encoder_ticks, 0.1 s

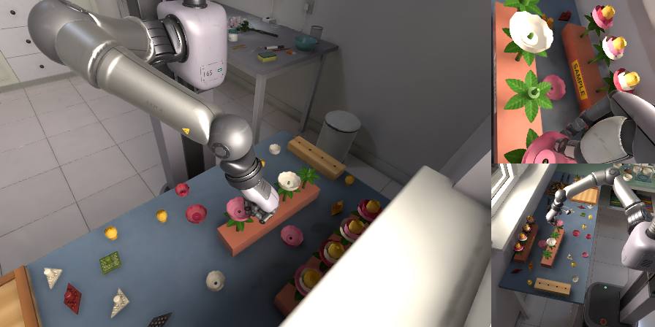R joints 126 48 40 92 -64 -46 -5, 534 -203 126, -21 -14 -97, 81 53 -25, 0, tips 13 32 104, 14 43 105, 5 37 59, -8 34 53. Torso joints 704. Base. Camera 723 -423 549, -51 50 -70, 66 75 6
3480,2590,2500,3100,1319,1520,1992,0,13,32,104,14,43,105,5,37,59,-8,34,53,704,0,0,2048

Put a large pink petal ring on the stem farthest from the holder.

3470,2589,2497,3097,1317,1530,1991,0,13,34,104,15,41,105,5,37,60,-8,34,54,704,0,0,2048
